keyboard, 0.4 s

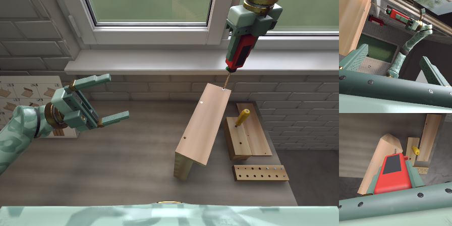R 198 271 398, 0 100 1, 96 -1 29, 42. L -133 298 252, 96 -12 25, -16 -98 14, 110. Base. Head 0 55. Camera 704, 0 82 57, 100 0 0

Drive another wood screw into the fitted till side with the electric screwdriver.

R> d1 r1 x10
